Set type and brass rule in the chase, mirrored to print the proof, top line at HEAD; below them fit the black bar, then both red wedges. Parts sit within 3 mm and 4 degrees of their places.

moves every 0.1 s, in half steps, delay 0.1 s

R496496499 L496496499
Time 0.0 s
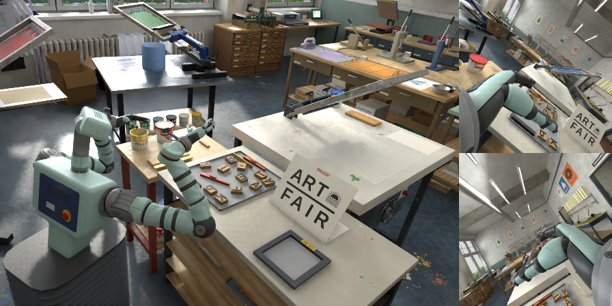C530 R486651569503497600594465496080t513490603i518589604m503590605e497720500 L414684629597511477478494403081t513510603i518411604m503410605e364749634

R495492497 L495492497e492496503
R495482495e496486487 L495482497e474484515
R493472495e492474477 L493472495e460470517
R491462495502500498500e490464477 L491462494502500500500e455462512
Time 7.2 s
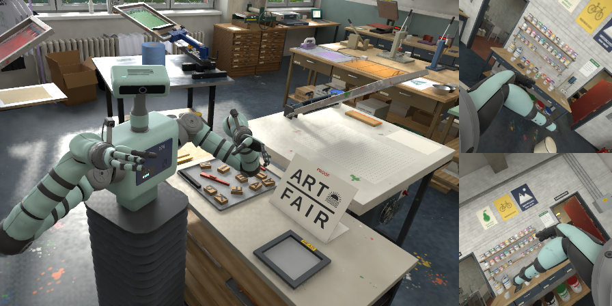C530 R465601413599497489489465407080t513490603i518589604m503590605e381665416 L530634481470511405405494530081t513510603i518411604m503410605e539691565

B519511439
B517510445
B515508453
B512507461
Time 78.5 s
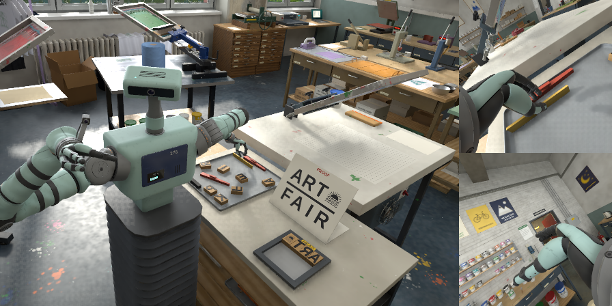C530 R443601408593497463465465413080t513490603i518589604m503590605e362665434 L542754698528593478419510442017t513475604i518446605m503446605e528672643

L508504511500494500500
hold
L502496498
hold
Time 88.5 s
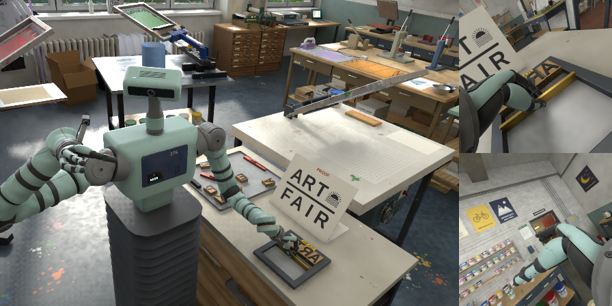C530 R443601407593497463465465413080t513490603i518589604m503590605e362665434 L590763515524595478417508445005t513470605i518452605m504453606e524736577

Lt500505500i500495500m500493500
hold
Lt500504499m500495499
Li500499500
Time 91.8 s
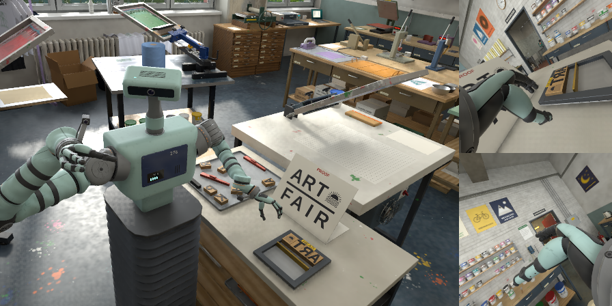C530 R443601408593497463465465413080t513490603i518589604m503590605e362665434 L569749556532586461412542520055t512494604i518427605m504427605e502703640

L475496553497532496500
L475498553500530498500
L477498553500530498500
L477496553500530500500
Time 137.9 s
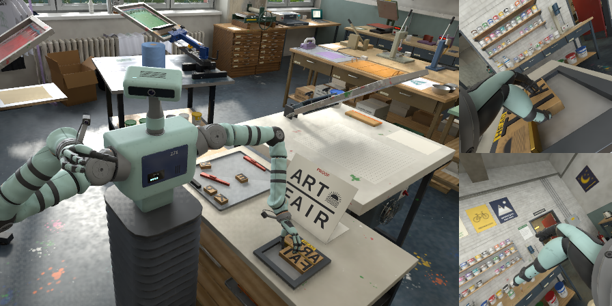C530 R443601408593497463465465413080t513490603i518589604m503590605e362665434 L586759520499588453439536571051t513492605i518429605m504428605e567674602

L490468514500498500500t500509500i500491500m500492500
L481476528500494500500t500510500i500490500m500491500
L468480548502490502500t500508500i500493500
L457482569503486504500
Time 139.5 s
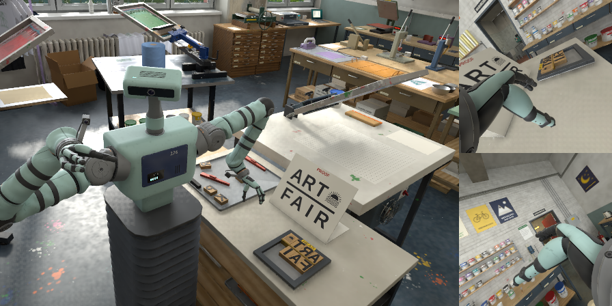C530 R443601408593497463465465413080t513490603i518589604m503590605e362665434 L549747582508592463410523538071t513503605i518419605m504419605e553648620

L445498589501480506500
L444498587501480506500
L446498587501482506500
L447498589503482508500
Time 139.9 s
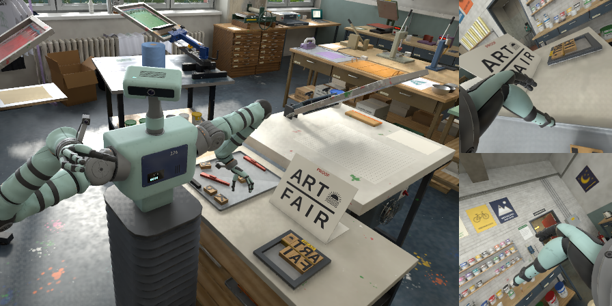C530 R443601408593497463465465413080t513490603i518589604m503590605e362665434 L537747602510593465405519524071t513503605i518419605m504419605e552652624

L446500587503482508500
L446500587501480506500e482546524
L448500586501480506500
L448502584501482506500
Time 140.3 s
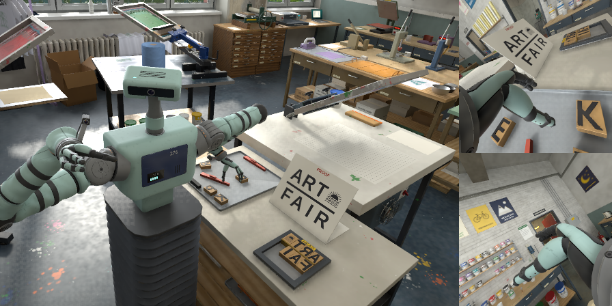C530 R443601408593497463465465413080t513490603i518589604m503590605e362665434 L525747622510594467402514510071t513503605i518419605m504419605e548659629

L446504587501482506500
L446504587501480506500
L448504586501480506500
L448506586501482506500
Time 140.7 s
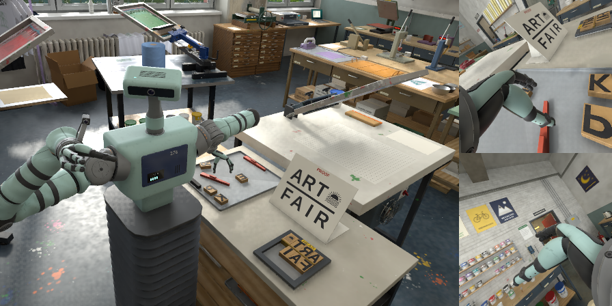C530 R443601408593497463465465413080t513490603i518589604m503590605e362665434 L513748641510594468401510496071t513503605i518419605m504419605e541668635

L446506585501482508500
L448506584501480508500e453544521
L448510586501480506500e447546520
L450512584501482506500e437534523
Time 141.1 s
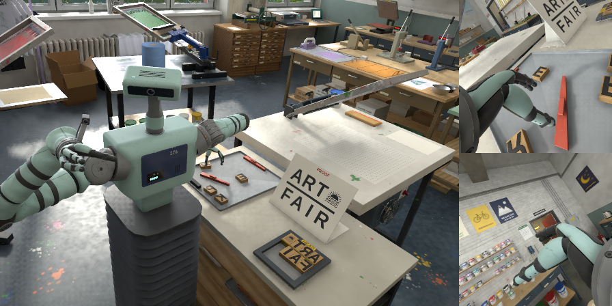C530 R443601408593497463465465413080t513490603i518589604m503590605e362665434 L499750663510594469402504480071t513503605i518419605m504419605e527679642

L453512579503482506500e438528519
L458512570503482506500
L470514550501488504500
L483516527502492502500
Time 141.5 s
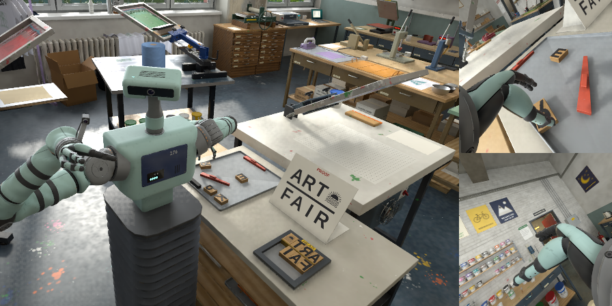C530 R443601408593497463465465413080t513490603i518589604m503590605e362665434 L491753678510595469405500470071t513503605i518419605m504419605e516684645

L494508511
hold
hold
L502500498
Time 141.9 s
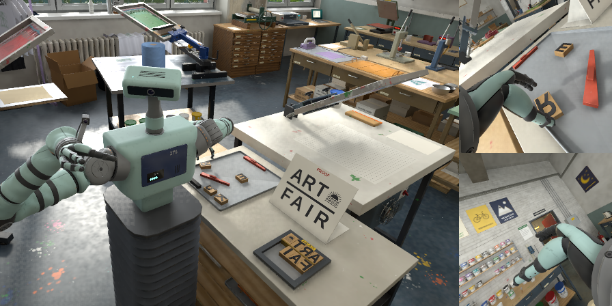C530 R443601408593497463465465413080t513490603i518589604m503590605e362665434 L489754680511595470406500467071t513503605i518419605m504419605e512687646

hold
hold
hold
L504498497
hold
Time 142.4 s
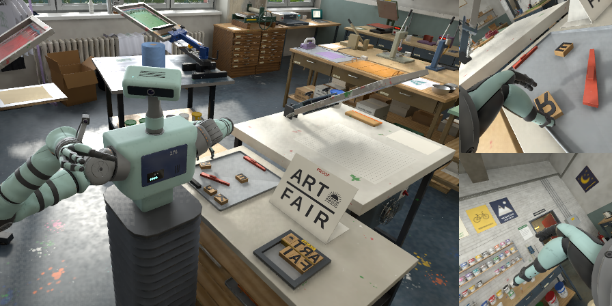C530 R443601408593497463465465413080t513490603i518589604m503590605e362665434 L489755680511595470406500467071t513503605i518419605m504419605e512687646

hold
hold
L504514499
L506530499498498502500
L504536497
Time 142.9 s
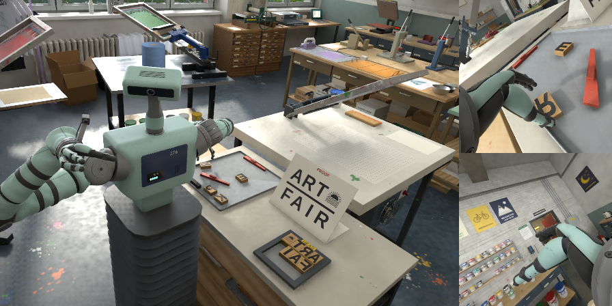C530 R443601408593497463465465413080t513490603i518589604m503590605e362665434 L490757680511595470406500467071t513503605i518419605m504419605e512690645

L502532498500500500500t500498500i500503500m500503500
L500522498t500492500i500508500m500508500
L502512498t500498500i500501500m500501500
L502506498t500492501i500505501m500503500
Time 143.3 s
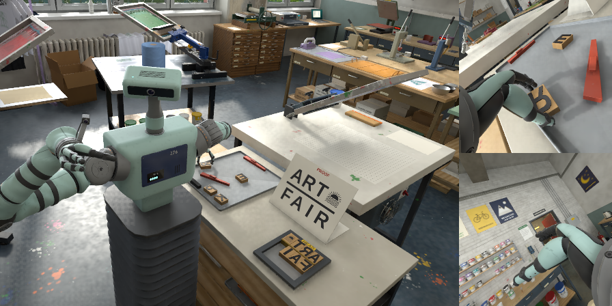C530 R443601408593497463465465413080t513490603i518589604m503590605e362665434 L490764680511595469406500467066t513500605i518422605m504422605e510693644

Lt500498500i500504500m500504500
L502498500t500497500i500504500
Lt500504499i500497499m500505500
Lt500494500i500501500m500501500
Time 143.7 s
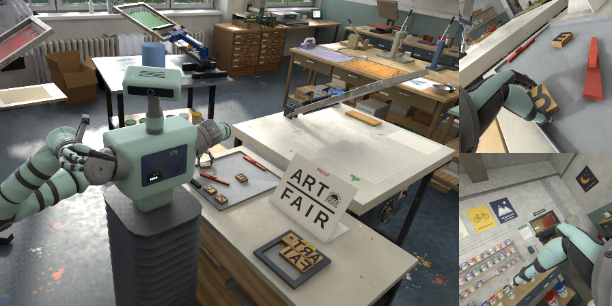C530 R443601408593497463465465413080t513490603i518589604m503590605e362665434 L490765680510595470406500467058t513497605i518426606m504426605e509693644

Lt501485500i500507501m500503500
Lt501477499i500513500m500504499
L502488498t501481499m500506499
L502478498t500480498i499513499m500509499
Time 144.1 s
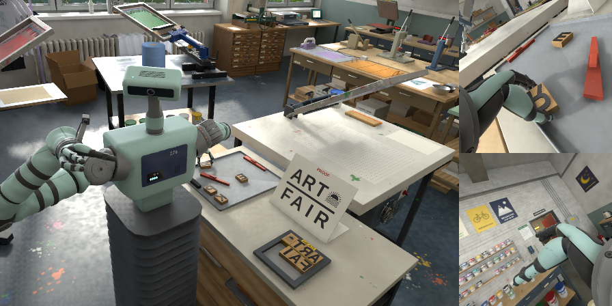C530 R443601408593497463465465413080t513490603i518589604m503590605e362665434 L490765680511595470406500467055t513494605i518426606m504426605e510693644

L502468498e513488502
L502460498
L506466491500506500500t501480498i500512499m500508499
L512478478500512498500
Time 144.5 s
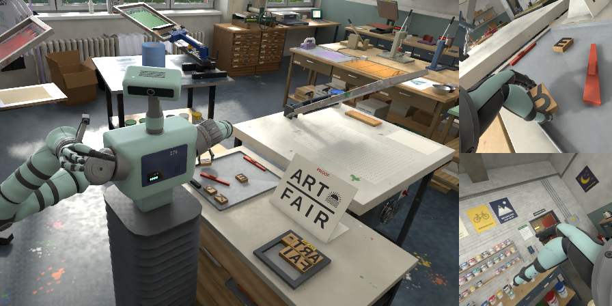C530 R443601408593497463465465413080t513490603i518589604m503590605e362665434 L490759680510595470406500466055t512494605i517427606m504427605e512690645

L523482459501520496500
L534482441501530496500
L541484432499536496500
L542486428497538494500
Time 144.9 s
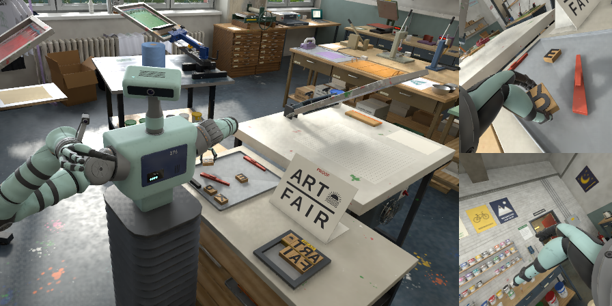C530 R443601408593497463464465413080t513490603i518589604m503590605e362665434 L495754670507595470401503484055t513494605i518427605m504427605e522682644

L542486426497538494500
L542486426497538494500
L542488426497538494500e551472477
L540490428497538496500
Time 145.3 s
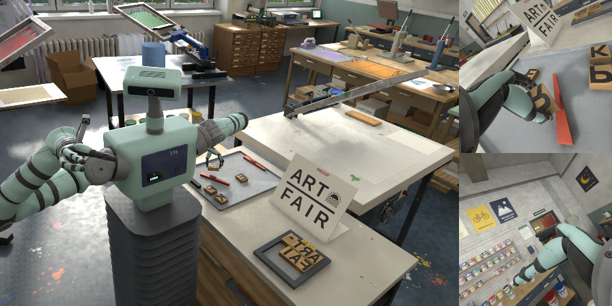C530 R443601408593497463464465413080t513490603i518589604m503590605e362665434 L503752656503595468401506509055t513494605i518427605m504427605e530675641

L542490428497538496500
L542490428497538494500
L542490426495538497500
L542492426495538497500
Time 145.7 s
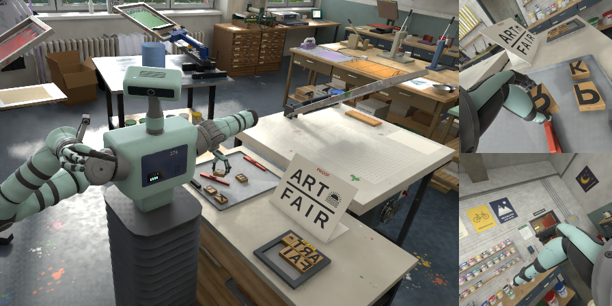C530 R443601408593497463464465413080t513490603i518589604m503590605e362665434 L512751640497595468408510537055t513494605i518427605m504427605e541668636

L542492428497538496500
L542492428498538498500
L542494426496538499500
L542494426498538498500
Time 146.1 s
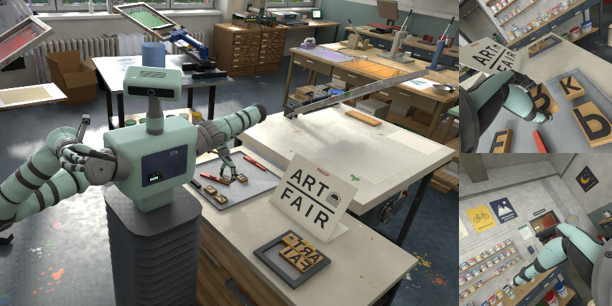C530 R443601408593497463464465413080t513490603i518589604m503590605e362665434 L522749621489594468424513564055t513494605i518427605m504427605e550655627

L542496428498538500500
L542496428498538500500
L542496428498538500500
L540496426500536500500
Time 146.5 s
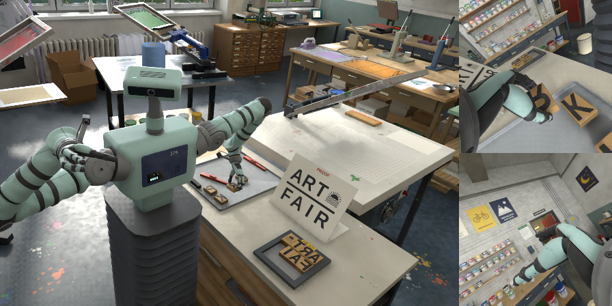C530 R443601408593497463464465413080t513490603i518589604m503590605e362665434 L531749605480594472446514583055t513494605i518427605m504427605e552645621

L540496426500536500500
L542494426500538500500
L540496428500536502500
L540496428500536502500
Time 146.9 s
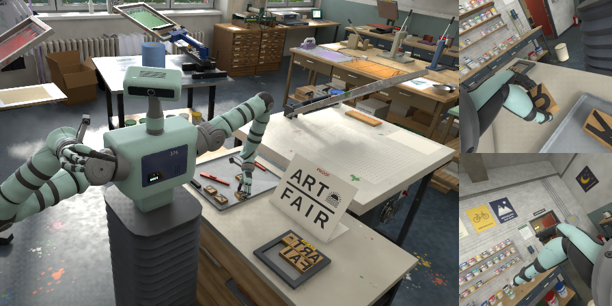C530 R443601408593497463465465413080t513490603i518589604m503590605e362665434 L539749591473594478469513594055t513494605i518427605m504427605e552640619

L540498426502536500500
L540498426502536500500
L540498426502536500500
L540500426502536500500
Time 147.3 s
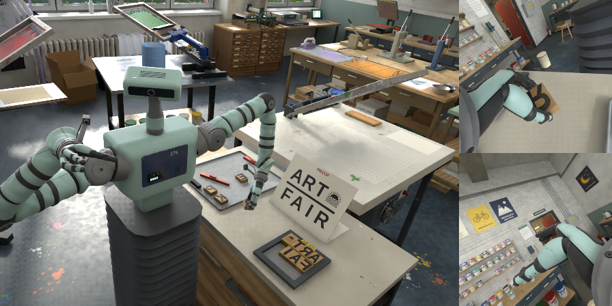C530 R443601408593497463465465413080t513490603i518589604m503590605e362665434 L548749574468594488497512599055t513494605i518427605m504427605e554642617

L540500428504536499500
L538500428504536499500
L538502426504536497500
L538504426506536497500e534558462
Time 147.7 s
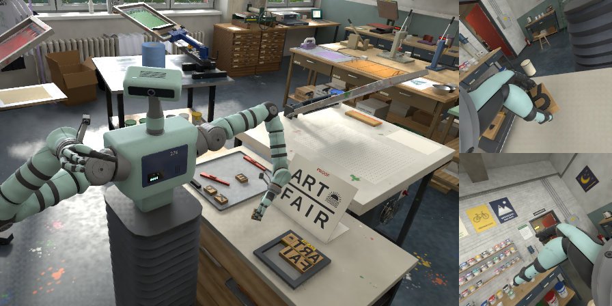C530 R443601408593497463465465413080t513490603i518589604m503590605e362665434 L558750556466594501529510595055t513494605i518427605m504427605e560656614

L536504429506536497500e539554442
L536504427505536495500e537554433
L538506426505536495500
L536508431503536495500
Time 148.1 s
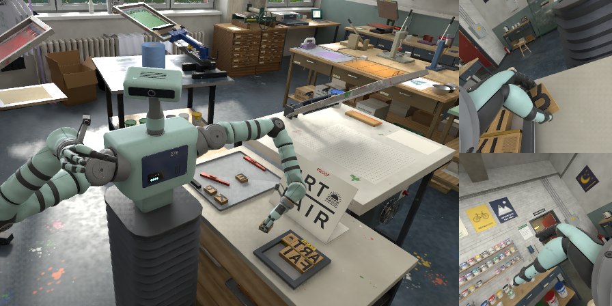C530 R443601408593497463465465413080t513490603i518589604m503590605e362665434 L566751542469594512552506586055t513494605i518427605m504427605e567666604

L531512434503534495500
L528508440503530495500
L519510460501522496500
L510512478502514498500
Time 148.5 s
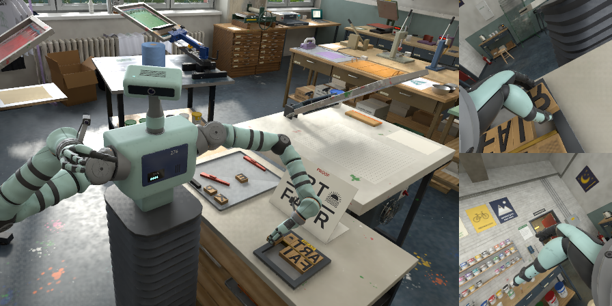C530 R443601408593497463465465413080t513490603i518589604m503590605e362665434 L574754527476594522572502570055t513494605i518427605m504427605e572675584

L503506491
hold
hold
L498498502500500498500
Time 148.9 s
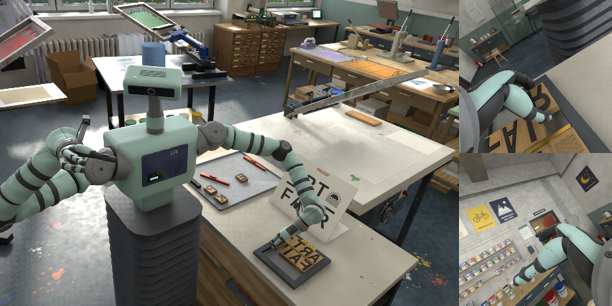C530 R443601408593497463465465413080t513490603i518589604m503590605e362665434 L575756524478594524576501565055t513494605i518427605m504427605e572678579

hold
hold
hold
hold
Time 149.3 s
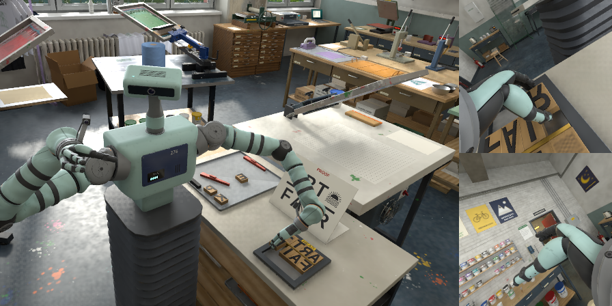C530 R443601408593497463465465413080t513490603i518589604m503590605e362665434 L575756524479595524576500565055t513494605i518427605m504427605e572677579

L499496504
L497496505
hold
hold
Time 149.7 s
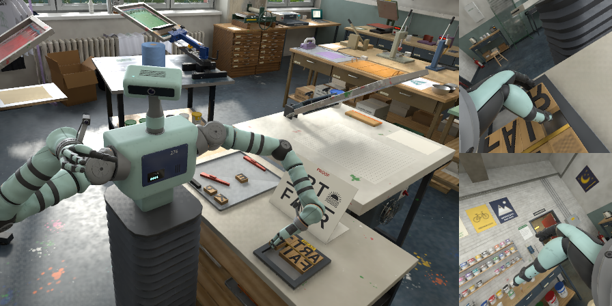C530 R443601408593497463465465413080t513490603i518589604m503590605e362665434 L575756524479595524576500565055t513494605i518427605m504427605e572677579

hold
L496506501500500498500
L496514499499500496500
L496516501
L498514502
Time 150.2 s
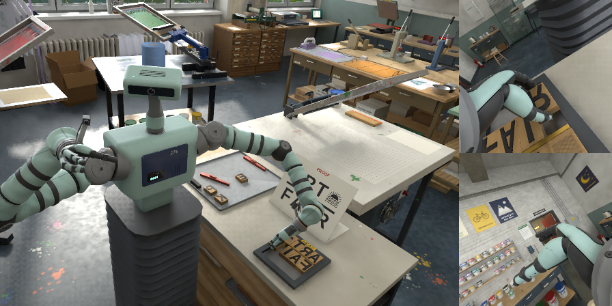C530 R443601408593497463465465413080t513490603i518589604m503590605e362665434 L575758524480595524576499565055t513494605i518427605m504427605e572678579

L500510500
hold
L500500500
L500498498
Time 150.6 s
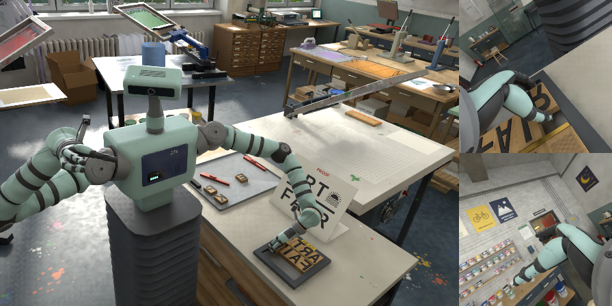C530 R443601408593497463465465413080t513490603i518589604m503590605e362665434 L575760524480595524576499565055t513494605i518427605m504427605e572680578

L500502500
L500506502
L498510502
L498512500
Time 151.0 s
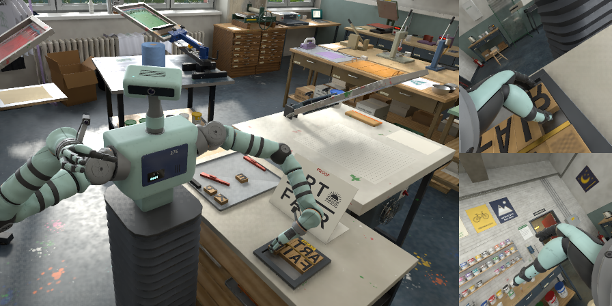C530 R443601408593497463465465413080t513490603i518589604m503590605e362665434 L575762523480595524576499565055t513494605i518427605m504427605e572681577

L498512500
L498508502
hold
hold
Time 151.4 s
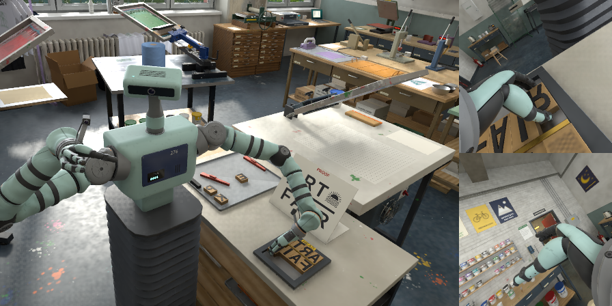C530 R443601408593497463465465413080t513490603i518589604m503590605e362665434 L575764523480595524576499565055t513494605i518427605m504427605e571683576

hold
L500498502
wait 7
Lt501481498
Lt500491500i500505500m500504500
L498500502t500501500i500499500m500499500
hold
Lt500501500i500498500m500498500
